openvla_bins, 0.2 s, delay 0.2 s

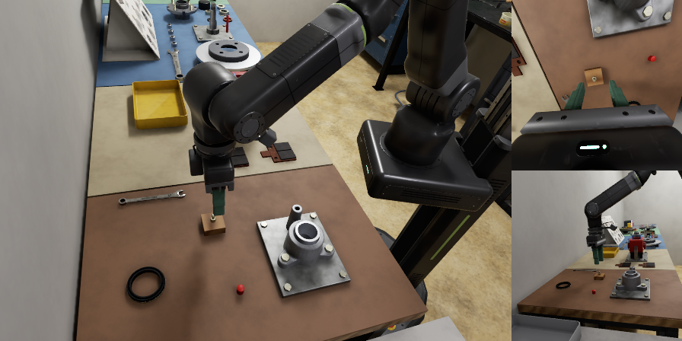R -74 53 642, -6 74 67, 20 66 -72, 46. Camera 580, 10 -72 -69

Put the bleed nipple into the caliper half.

128 131 131 129 127 128 106
